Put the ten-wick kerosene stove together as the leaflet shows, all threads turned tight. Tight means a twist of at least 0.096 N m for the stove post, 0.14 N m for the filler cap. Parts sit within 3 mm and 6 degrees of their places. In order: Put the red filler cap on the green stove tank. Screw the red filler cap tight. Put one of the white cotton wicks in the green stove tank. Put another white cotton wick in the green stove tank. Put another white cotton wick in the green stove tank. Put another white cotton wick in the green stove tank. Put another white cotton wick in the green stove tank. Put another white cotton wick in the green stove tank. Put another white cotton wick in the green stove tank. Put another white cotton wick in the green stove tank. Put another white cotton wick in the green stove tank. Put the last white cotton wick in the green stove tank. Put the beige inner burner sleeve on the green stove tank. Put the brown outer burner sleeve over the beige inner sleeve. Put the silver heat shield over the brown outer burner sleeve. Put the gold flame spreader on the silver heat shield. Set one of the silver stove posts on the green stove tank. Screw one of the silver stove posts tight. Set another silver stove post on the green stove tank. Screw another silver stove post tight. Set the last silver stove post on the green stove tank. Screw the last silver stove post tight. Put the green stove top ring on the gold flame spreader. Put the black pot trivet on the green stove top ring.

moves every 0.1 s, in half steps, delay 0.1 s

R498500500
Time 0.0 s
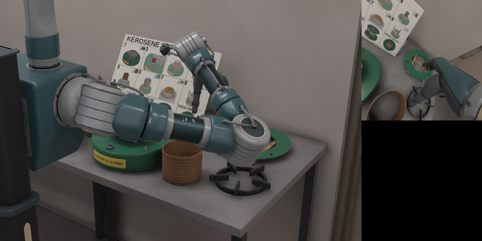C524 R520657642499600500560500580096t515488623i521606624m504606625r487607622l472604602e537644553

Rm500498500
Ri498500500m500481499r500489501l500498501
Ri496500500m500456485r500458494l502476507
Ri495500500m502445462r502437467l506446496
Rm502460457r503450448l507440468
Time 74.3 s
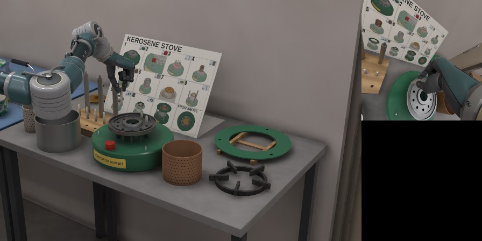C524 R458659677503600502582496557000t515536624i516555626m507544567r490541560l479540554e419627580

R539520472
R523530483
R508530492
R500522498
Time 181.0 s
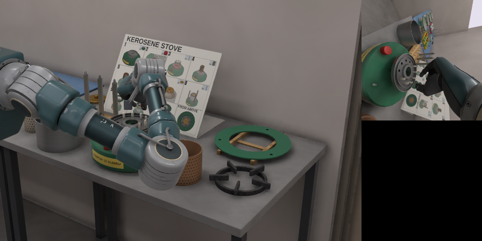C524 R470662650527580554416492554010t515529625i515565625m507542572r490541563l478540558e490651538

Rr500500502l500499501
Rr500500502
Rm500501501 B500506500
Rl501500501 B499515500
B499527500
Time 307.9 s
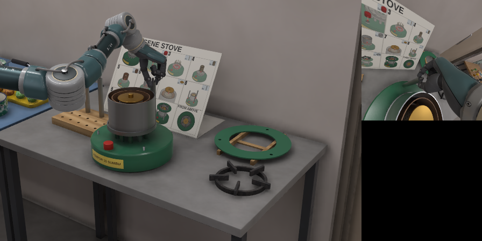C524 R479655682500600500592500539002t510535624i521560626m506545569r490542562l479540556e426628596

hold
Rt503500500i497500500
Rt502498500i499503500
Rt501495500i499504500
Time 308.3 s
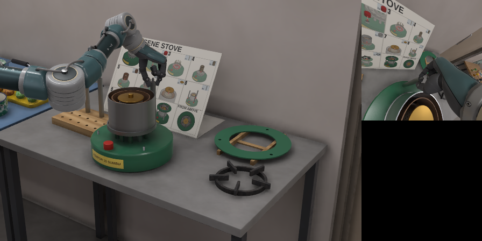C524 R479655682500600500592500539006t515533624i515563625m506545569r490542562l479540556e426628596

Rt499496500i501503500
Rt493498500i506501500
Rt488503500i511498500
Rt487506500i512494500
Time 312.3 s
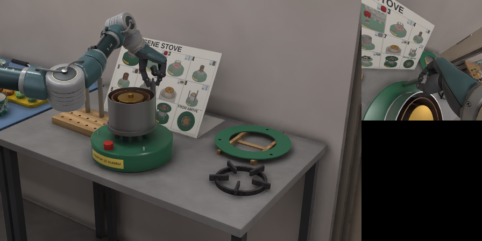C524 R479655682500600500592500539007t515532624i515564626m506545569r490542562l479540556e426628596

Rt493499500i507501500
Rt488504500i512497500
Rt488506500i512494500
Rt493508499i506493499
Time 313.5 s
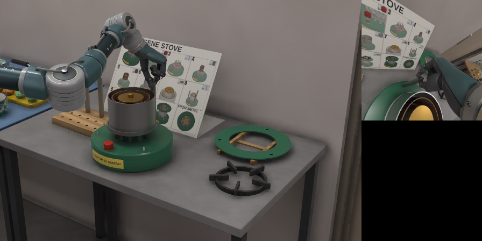C524 R479655682500600500592500539000t506537624i523559625m506545569r490542562l479540556e426628596

Rt511511496i496489496
R496500500t510512496i496488496
Rt509513495
Rt507514495
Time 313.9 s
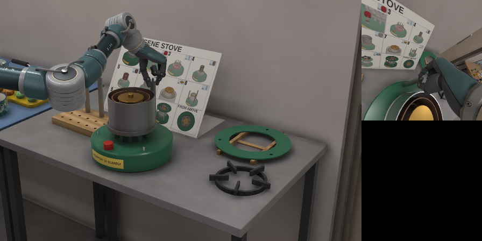C524 R479655682500600500592500539004t514534625i517562626m506545569r490542562l479540556e426628596

Rt502498500i500502500
Rt500495500i499504500
Rt499495500i500504500
Rt495498500i505502500
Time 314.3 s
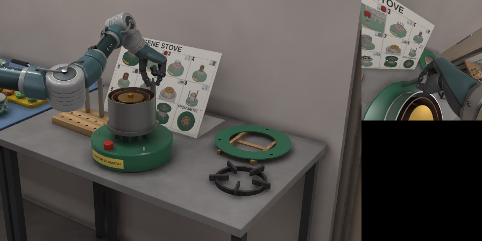C524 R479655682500600500592500539009t516531624i515565626m506545569r490542562l479540556e426628596

Rt489502500i510499500
Rt487506500i512495500
Rt491507499i509493499
Rt499508499i502492499
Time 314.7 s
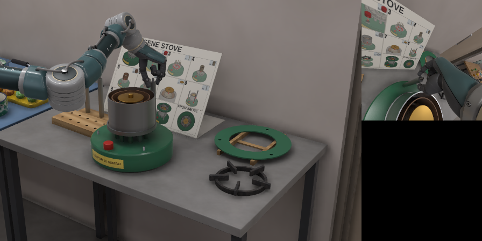C524 R479655682500600500592500539006t504533625i527563626m506545569r490542562l479540556e426628596

Rt507511499i496489498
Rt510512498i493487496
Rt511507499i495491497
hold
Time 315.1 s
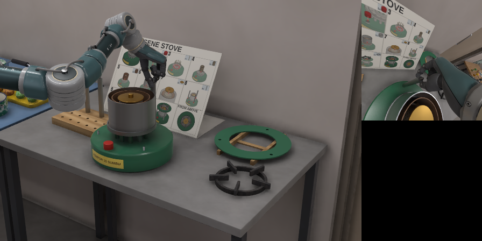C524 R479655682500600500592500539000t504539624i526557625m506545569r490542562l479540556e426628596

Rt511508498i496492496
Rt511509497i495491496
Rt511510497i495490496
Rt511511496i495489496
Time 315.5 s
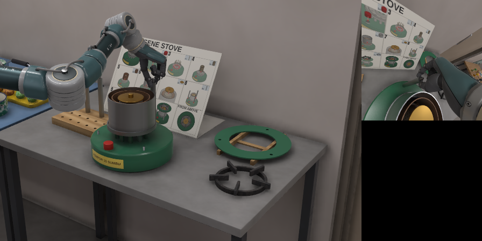C524 R479655682500600500592500539001t508536624i523559626m506545569r490542562l479540556e426628596

hold
Rt509513495i497488495
hold
Rt502499500i498501500
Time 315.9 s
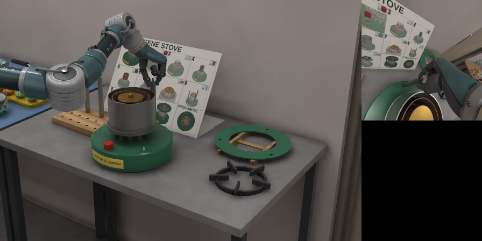C524 R479655682500600500592500539004t514534625i516561626m506545569r490542562l479540556e426628596

Rt501496500i499504500
Rt501495500i500504500
Rt497497499i503503499
Rt491500500i508500500
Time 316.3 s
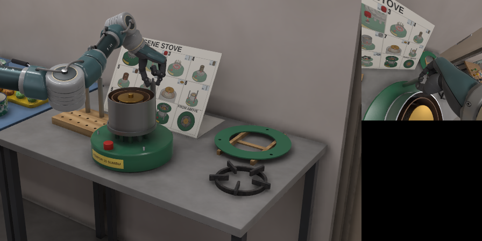C524 R479655682500600500592500539010t516530624i515565625m506545569r490542562l479540556e426628596

Rt487504500i512496500
Rt488507500i511494500
Rt495508499i504493499
Rt504510499i498490498
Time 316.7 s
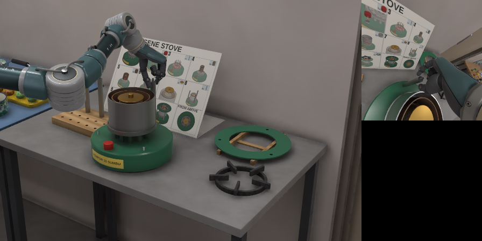C524 R479655682500600500592500539004t502534624i529561625m506545569r490542562l479540556e426628596

Rt510512499i494488497
Rt512508499
Ri495492497
hold
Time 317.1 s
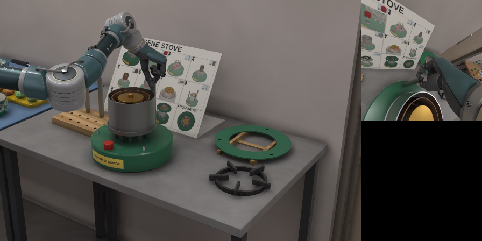C524 R479655682500600500592500539000t505539624i526557625m506545569r490542562l479540556e426628596

Rt510508497i495491496
Rt511509497
Rt511510496i495490495
Rt511512496
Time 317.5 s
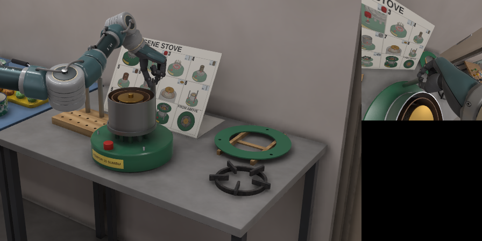C524 R479655682500600500592500539002t508536624i522560625m506545569r490542562l479540556e426628596

Ri496488496
Rt509514495i499487496
Rt503499499i498500500
Rt501497500i499502500
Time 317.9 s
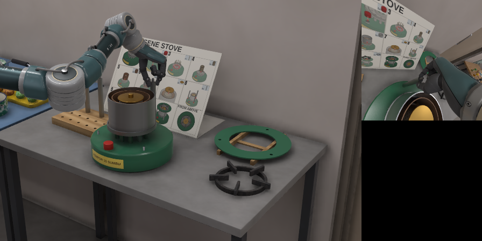C524 R479655682500600500592500539004t515534625i516562625m506545569r490542562l479540556e426628596

Rt501495500i499504500
Rt499497500i501503500
Rt494499500i506501500
Rt488503500i511498500
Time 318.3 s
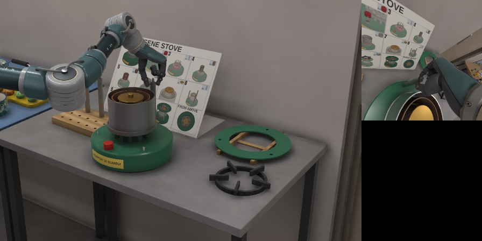C524 R479655682500600500592500539011t515530624i516566625m506545569r490542562l479540556e426628596

Rt487506500i512494500
Rt492507499i507493499
Rt500509499i500492498
Rt508511499i495489497
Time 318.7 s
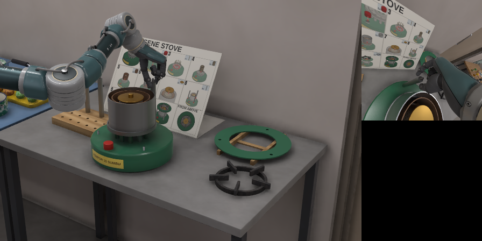C524 R479655682500600500592500539001t502536624i528559625m506545569r490542562l479540556e426628596

Rt510512498i494488496
Rt511507499i496491498
Ri496492497
Rt511507498i496491496
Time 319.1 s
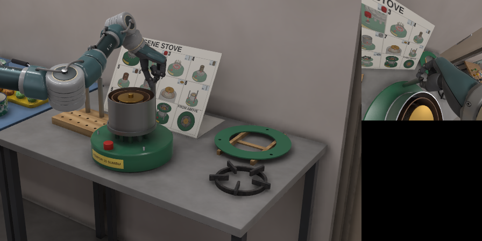C524 R479655682500600500592500539000t505539624i526557625m506545569r490542562l479540556e426628596

Rt511509497i495491496
Ri495490496
Rt511511496i495489496
Rt511512496
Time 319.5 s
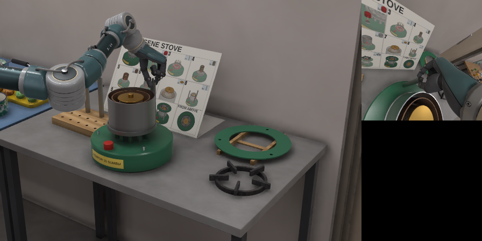C524 R479655682500600500592500539002t509535624i521560626m506545569r490542562l479540556e426628596

Rt510513495i498488495
hold
Rt502499500i498501500
Rt501496500i498504500
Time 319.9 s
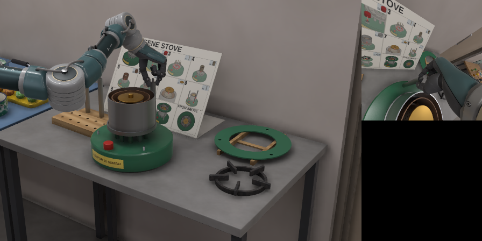C524 R479655682500600500592500539004t515534624i516562625m506545569r490542562l479540556e426628596

Rt500495500i499504500
Rt496497500i503503500
Rt490501500i509499500
Rt487505500i512496500
